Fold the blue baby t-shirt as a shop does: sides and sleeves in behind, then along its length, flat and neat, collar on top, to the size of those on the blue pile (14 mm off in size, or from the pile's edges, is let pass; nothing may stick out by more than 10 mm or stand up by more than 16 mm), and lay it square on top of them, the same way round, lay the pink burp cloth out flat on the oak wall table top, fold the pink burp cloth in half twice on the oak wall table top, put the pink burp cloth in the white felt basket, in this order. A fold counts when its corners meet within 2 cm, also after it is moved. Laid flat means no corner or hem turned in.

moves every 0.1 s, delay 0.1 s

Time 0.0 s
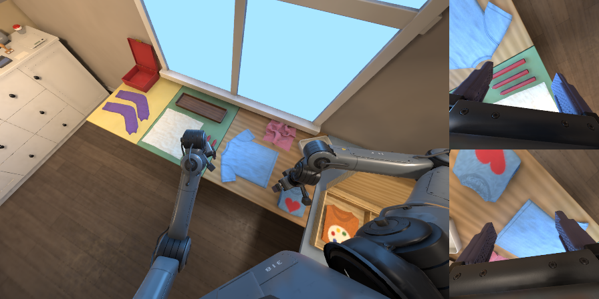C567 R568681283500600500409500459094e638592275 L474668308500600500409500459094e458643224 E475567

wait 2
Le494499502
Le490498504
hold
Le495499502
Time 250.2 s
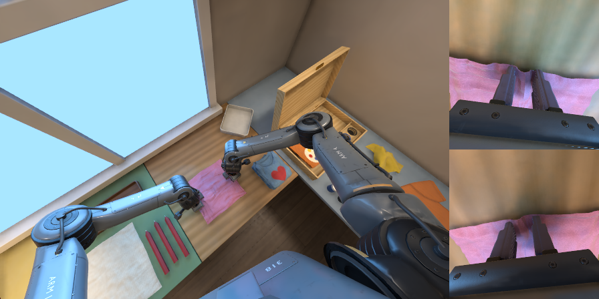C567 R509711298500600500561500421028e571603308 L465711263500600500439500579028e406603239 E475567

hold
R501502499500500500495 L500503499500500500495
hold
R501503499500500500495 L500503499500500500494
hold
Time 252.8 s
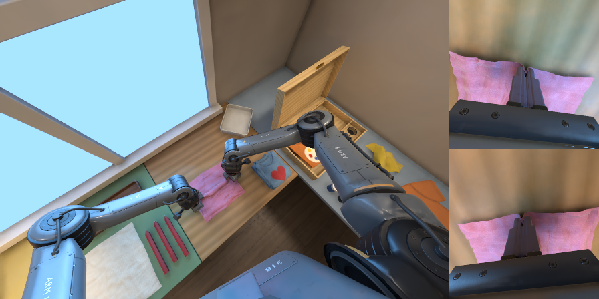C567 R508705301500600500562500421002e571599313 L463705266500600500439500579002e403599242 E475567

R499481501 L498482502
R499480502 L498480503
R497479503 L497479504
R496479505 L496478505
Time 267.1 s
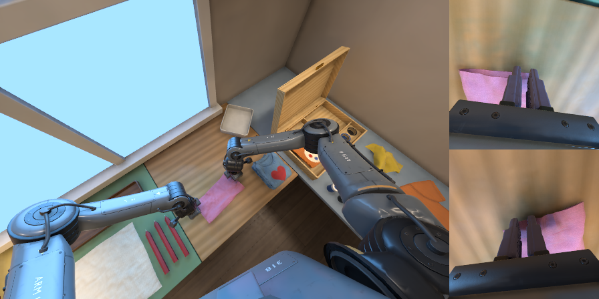C567 R511707298500600500561500420014e578607306 L462707255500600500439500579013e404593242 E475567

R503504502 L498504497e498503497
hold
hold
hold
R501503500 L502503501
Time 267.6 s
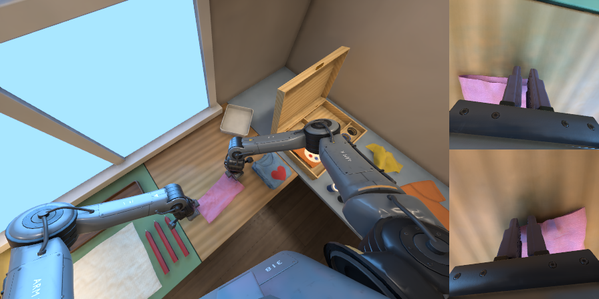C567 R512709299500600500561500421014e579607306 L461708254500600500439500579013e402594240 E475567

R501505500 L503505502
R501504500 L502504501
R500502500 L500502500
L499501500
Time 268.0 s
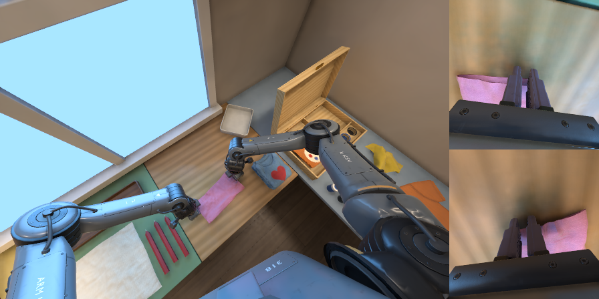C567 R513710299500600500561500420014e579608305 L462710255500600500439500579013e403595241 E475567

R500501500
hold
R500500500
hold
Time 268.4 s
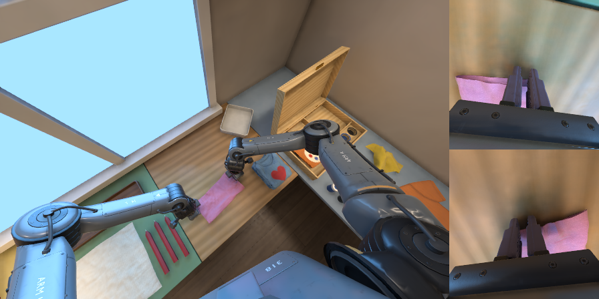C567 R513710299500600500561500421014e579608305 L461710255500600500439500579013e403595241 E475567

hold
hold
R500499500
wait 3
R500501500 L500501500
L500502500
R500502500
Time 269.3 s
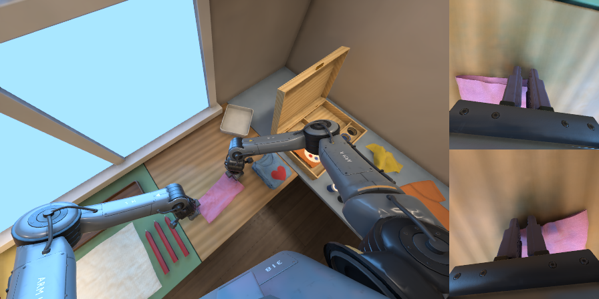C567 R513710299500600500561500421014e579608305 L461710255500600500439500579013e403596241 E475567

R500502500 L500502500
R499502501 L500502500
R498503502 L500502500
R497503503500500500497 L500502500
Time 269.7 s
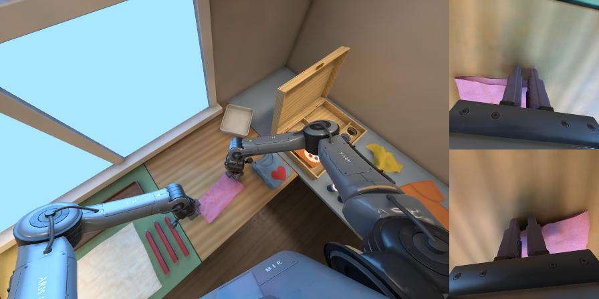C567 R512711299500600500561500421015e578608305 L461711255500600500439500580013e403596241 E475567

R495503505500500500509
R494502506
R495502506 L500501500
R495501506
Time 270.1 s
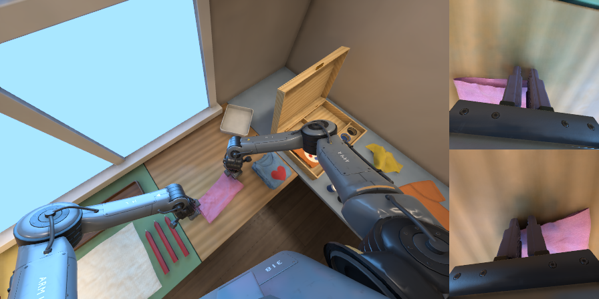C567 R511711301500600499561499421015e577608305 L461711255500600500439500580013e403596241 E475567

R495501506501501500490
R496502505
R497502503
R498502503
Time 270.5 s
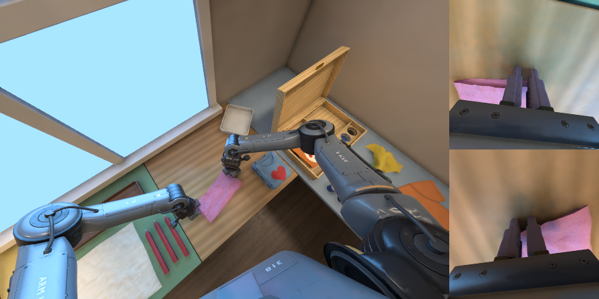C567 R509711303500600499561499420014e575608305 L461711255500600500439500580013e403596241 E475567

R498502502501500500507
hold
hold
hold
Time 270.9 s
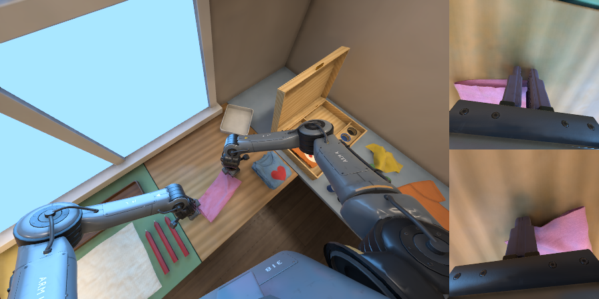C567 R508711303500600500561500421000e574608305 L461711255500600500439500580013e403596241 E475567

hold
hold
hold
hold
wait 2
